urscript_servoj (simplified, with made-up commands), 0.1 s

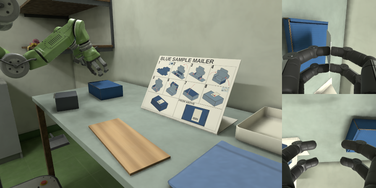R joints -1 -50 91 85 43 -124 -45, 469 -191 980, 42 0 -91, 0 100 0, 42, tips 19 -29 131, 18 29 131, -18 29 131, -18 -29 131. L joints -22 -34 77 85 132 104 -15, 547 80 1011, 69 0 -72, 72 -1 69, 0, tips 18 7 130, 18 -4 130, -18 -5 130, -18 7 131. Torso joints 688. Base. Camera 33 -1108 1141, 58 77 -27, 79 -61 -2
right: servoj([-0.0230, -0.8770, 1.5838, 1.4802, 0.7494, -2.1714, -0.7891])
right: rq_move(170)
right: set_thumb([0.019, -0.029, 0.131])
right: set_index([0.018, 0.029, 0.131])
right: set_middle([-0.018, 0.029, 0.131])
right: set_ring([-0.018, -0.029, 0.131])
left: servoj([-0.3878, -0.5948, 1.3463, 1.4754, 2.3111, 1.8108, -0.2682])
left: rq_move(255)
left: set_thumb([0.018, 0.007, 0.130])
left: set_index([0.018, -0.004, 0.130])
left: set_middle([-0.018, -0.005, 0.130])
left: set_ring([-0.018, 0.007, 0.131])
set_torso([0.688])
set_base([0.000, 0.000, 0.0000])

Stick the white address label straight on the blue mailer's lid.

right: servoj([-0.0242, -0.8950, 1.5849, 1.5020, 0.7496, -2.1727, -0.7875])
right: rq_move(169)
left: servoj([-0.3927, -0.6104, 1.3507, 1.4917, 2.3053, 1.8142, -0.2672])
left: set_thumb([0.018, -0.005, 0.120])
left: set_index([0.018, 0.015, 0.116])
left: set_middle([-0.018, 0.015, 0.116])
left: set_ring([-0.018, -0.016, 0.112])
set_base([0.014, 0.001, 0.0011])
